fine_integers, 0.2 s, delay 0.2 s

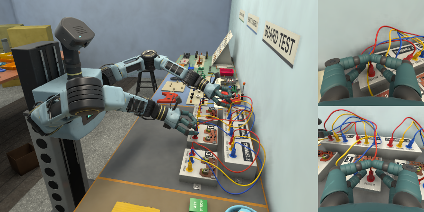R 580 -31 84, 91 15 -38, 16 -99 0, 0, tips 19 -4 109, 19 8 109, -19 18 131, -19 -18 131. L 721 181 113, 88 -34 -34, -36 -93 1, 0, tips 19 4 109, 19 -8 109, -19 -20 131, -19 20 131. Base. Camera 612 -814 539, -21 88 -43, 97 22 -1
57987,-3126,8384,-25321,-2085,-16917,0,1857,-418,10929,1857,820,10911,-1857,1838,13107,-1857,-1819,13099,72106,18119,11273,23701,-4241,16566,0,1857,426,10930,1857,-803,10918,-1857,-2012,13112,-1857,1972,13120,0,0,0

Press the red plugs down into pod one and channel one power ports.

58062,-3014,8835,-25317,-2084,-16919,1,1857,-312,10760,1857,517,10735,-1857,1807,13093,-1857,-1884,13098,72158,18082,11833,23711,-4242,16568,6,1857,318,10785,1857,-549,10770,-1857,-1986,13068,-1857,1960,13125,8,-6,-4
